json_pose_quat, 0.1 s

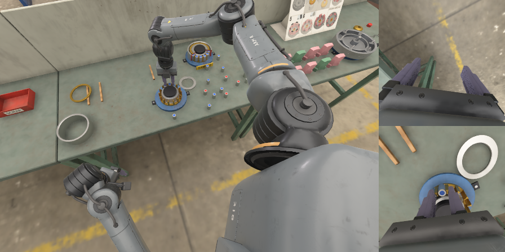R 448 -591 69, 0 0 -100, -96 -29 0, 31. L 462 -35 85, 0 0 -100, 0 100 0, 94. Base. Head -73 64. Camera 178 -59 739, 12 -42 -90, -96 -29 0
{"right": {"position": [0.448, -0.591, 0.069], "rotation": [0.001, 0.803, -0.596, 0.001], "gripper": 0.031}, "left": {"position": [0.462, -0.035, 0.085], "rotation": [0.000, 0.000, 1.000, 0.000], "gripper": 0.094}, "base": [0.000, 0.000, 0.000], "head": [-1.281, 1.118]}

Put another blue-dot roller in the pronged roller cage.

{"right": {"rotation": [0.000, 0.803, -0.596, 0.002], "gripper": 0.036}}
